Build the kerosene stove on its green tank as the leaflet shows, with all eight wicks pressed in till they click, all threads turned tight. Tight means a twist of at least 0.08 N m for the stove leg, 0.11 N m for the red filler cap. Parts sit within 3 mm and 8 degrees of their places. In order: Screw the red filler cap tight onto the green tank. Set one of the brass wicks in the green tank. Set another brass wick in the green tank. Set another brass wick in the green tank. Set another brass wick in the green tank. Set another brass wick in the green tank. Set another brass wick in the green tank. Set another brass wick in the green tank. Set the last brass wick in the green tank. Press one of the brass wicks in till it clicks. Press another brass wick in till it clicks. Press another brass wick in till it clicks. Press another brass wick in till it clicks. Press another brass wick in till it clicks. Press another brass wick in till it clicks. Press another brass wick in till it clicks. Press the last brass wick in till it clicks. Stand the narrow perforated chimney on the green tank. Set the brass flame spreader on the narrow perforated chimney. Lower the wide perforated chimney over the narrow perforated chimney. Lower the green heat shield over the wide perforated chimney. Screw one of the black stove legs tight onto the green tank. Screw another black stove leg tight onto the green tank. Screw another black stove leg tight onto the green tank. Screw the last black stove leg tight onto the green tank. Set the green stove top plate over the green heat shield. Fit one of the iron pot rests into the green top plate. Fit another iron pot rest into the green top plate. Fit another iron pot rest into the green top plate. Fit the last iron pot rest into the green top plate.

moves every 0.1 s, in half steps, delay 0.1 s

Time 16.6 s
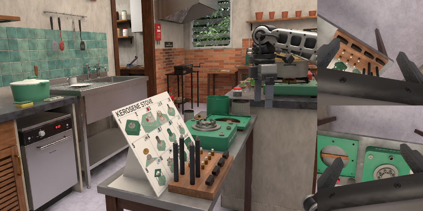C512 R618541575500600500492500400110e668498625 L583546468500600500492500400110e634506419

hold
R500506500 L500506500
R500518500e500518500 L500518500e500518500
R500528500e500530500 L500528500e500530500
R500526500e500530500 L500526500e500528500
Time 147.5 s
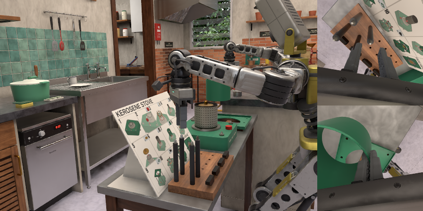C512 R608553674500600501599499516003e678513669 L516562467500600499479500598032e578527435

R475476391e468468495
R475476391497498501500e460464492
R474476393497496501500e453460488
R473476393e447456483
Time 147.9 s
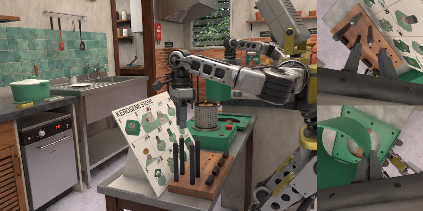C512 R602547648501600501598499518003e671506668 L516562467500600499479501598032e578527435

R471476392e440454478
R469476391499498502500e436452471
R466476392e432452463
R465474396497498501500e430454458
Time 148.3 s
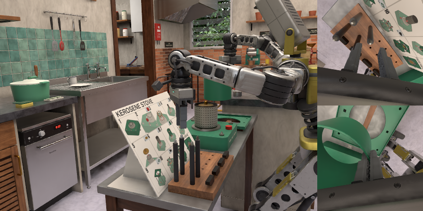C512 R597543627500600501598499519003e658495663 L516562467500600499479501598032e578527435

R460474397497498501500e428456451
R458476398e427460442
R453476400499498502500e427464436
R448476403e429470430
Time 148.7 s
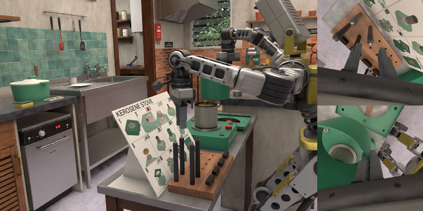C512 R588537604501600500598499521003e641485652 L516562467500600499479501598032e578527435

R445484410499498502500e432480429
R447498417e438490431
R456534433499498502500
R468572453
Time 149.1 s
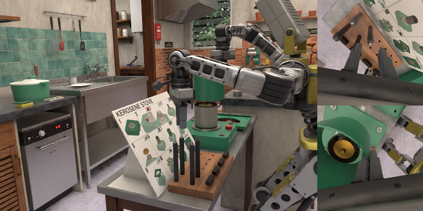C512 R577534584501600501598499522003e626481636 L516562466500600499479501598032e578527435

R482596474497498501500
R491602490
R498586499
R500560500
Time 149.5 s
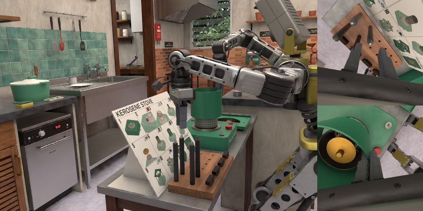C512 R572553576501600500597499523003e616487632 L516562467500600499479500598032e578527435

R502530501
hold
hold
R500498500
R498500499
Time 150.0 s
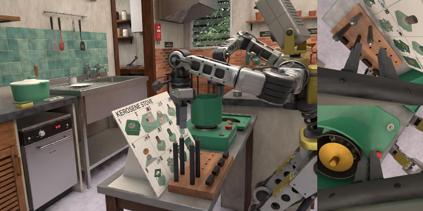C512 R572562577501600500597499523003e614490632 L516562467500600500479500598032e578527435

R498514499
R498526499
R498526499
R500520500
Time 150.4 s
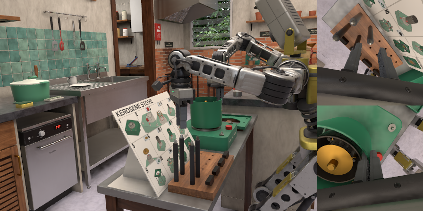C512 R571566576501600500597499523003e613492632 L516562467500600500479500598032e578527435

R500516500
R500512500
R500506500
hold
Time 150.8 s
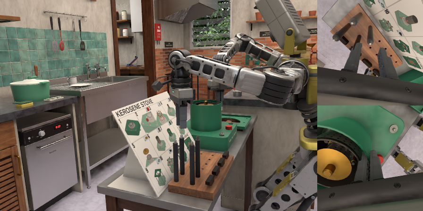C512 R571569576500600500597500523003e612493632 L516562467500600500479500598032e578527435

hold
R500502500500500500510 L500504500500486500500
R500496500500500500509 L500508500500472500500
R500472500 L500510500500468500500
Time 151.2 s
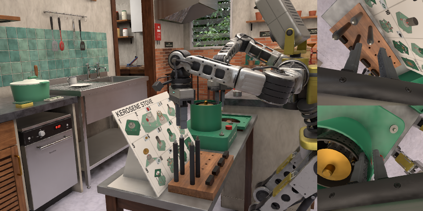C512 R571569576500600500597500523013e612493632 L516562467500600500472500596032e578527435

R501446504500498500500 L500510500500468500500
R513448524500492500500 L500508500500470500500
R526468547500484500514 L500508500500470500500
R538492571501478498500 L500508500500468500500
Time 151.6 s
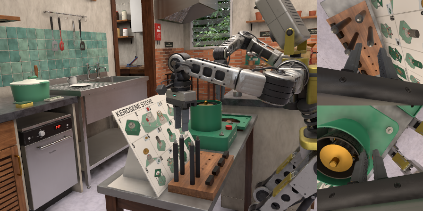C512 R573560580499600500596501528012e616490634 L516564466500600500450500586032e578527435

R547508587501474498500 L500508500500468500500
R552520593500472500500 L500510500500470500500
R552528593500472500500e574524571 L502514501500472500500
R552530593501474498500 L502540501500482500500
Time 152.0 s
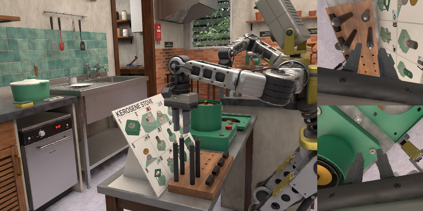C512 R584562599500600500589501546026e629493650 L516566467500600500431500572032e578527435

R550530592501474498500 L500566500
R550532592500472500500 L498564499
R550532592500472500500 L500546500
R550532592503472499500 L500524500
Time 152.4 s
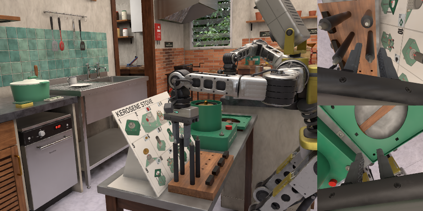C512 R595569620500600499577501564026e648501663 L516579467500600500427501568032e580528434

R550532592503472499500e592546527 L500508500
R550534592500474500500e596546517
R551534590500474500500e592550510
R549536590500472500500e587550501
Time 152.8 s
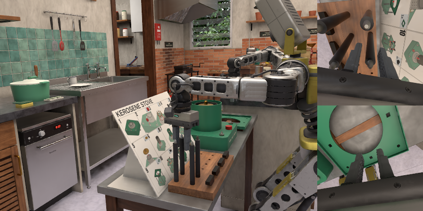C512 R605576638500600499564501577026e669512670 L516581467500600500427500568032e580528434

R546538584500472500500
R534536565502478501500
R525532543503484499500
R512518521
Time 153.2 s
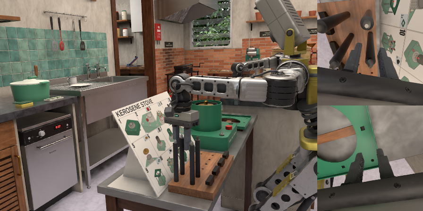C512 R615585656500600499547501588026e686522669 L516581467500600500427500568032e580529434

R502506507
R499500502
hold
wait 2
L500500500500500500468
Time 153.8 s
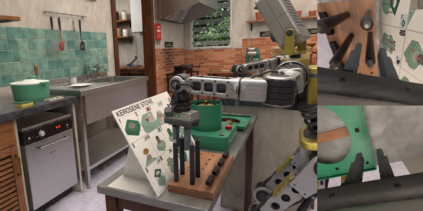C512 R616586658500600500545500589026e687524669 L516581467500600500427500568032e580529434

hold
hold
hold
L500492500
L500476500
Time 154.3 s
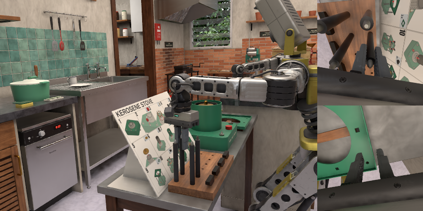C512 R616586658500600500545500589026e687524669 L516581467500600500427500568015e580529434

L501452504500492500500
L501428509500478500500
L503414522500466500500
L507416539500462500500
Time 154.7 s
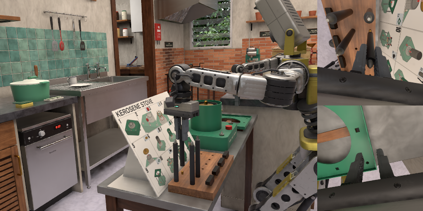C512 R616586658500600500545500589026e687524669 L516571467500600500422500562015e579528434

L511426553500464500500e470486523
L513436566500464500500e467482527
L514448575500462500500
L515458582500462500500
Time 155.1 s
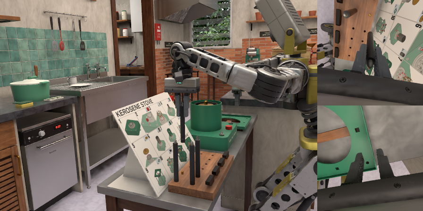C512 R616586658500600500545500589026e687523669 L518554479500600500407500538015e572525439

L515468588501464498500
L516476591501464498500
L518482591502462501500e463480544
L518484591502462501500e470466542
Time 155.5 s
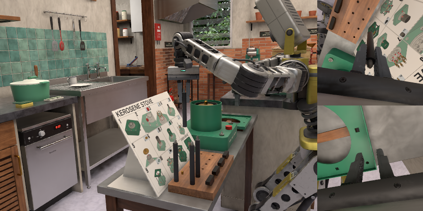C512 R616586658500600500545500589026e687523669 L522546498500600499401500511015e563523448

L516484593500462500500e473456546
L516484593500462500500e473456552
L516484591500462500500e473464556
L516486591502462501500e478458560
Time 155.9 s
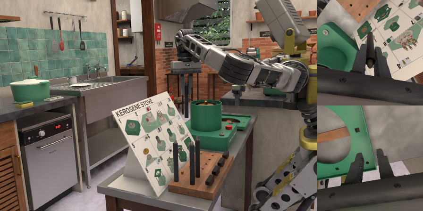C512 R616586658500600500545500589026e687523669 L525543516500600499401500485015e556514459

L518486593502462501500e481458565
L518484591500462500500e481466570
L516484591500464500500e484470575
L516486593502464501500e490470577
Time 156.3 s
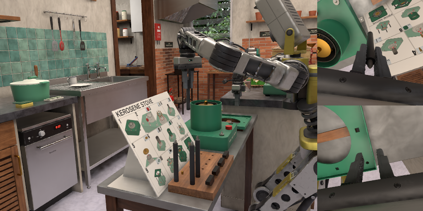C512 R616586658500600500545500589026e687523669 L529540536500600499409500458015e552505474

L518486593502462501500
L518484591502462501500
L516484591500464500500
L516484591500464500500
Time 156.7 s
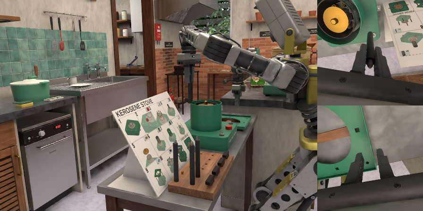C512 R616586658500600500545500589026e687523669 L534536559500600500427500431015e550500491

L518488593502464501500
L518492593502464501500e520484588
L518500591500462500500e525488590
Re500508500 L516510591500462500500e529502587
